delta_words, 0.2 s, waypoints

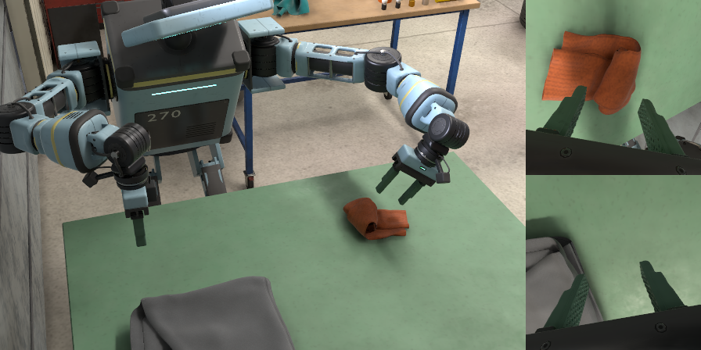R -264 928 1075, 2 100 -9, -24 9 97, 61. L 315 998 1296, -55 84 -5, -84 -55 -6, 62. Base. Camera 1091, 0 59 81, 100 0 0

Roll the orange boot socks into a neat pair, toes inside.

R right 1 down 1 L left 5 up 2 near 2 ccw 1 tipright 2 close 3 B500500500
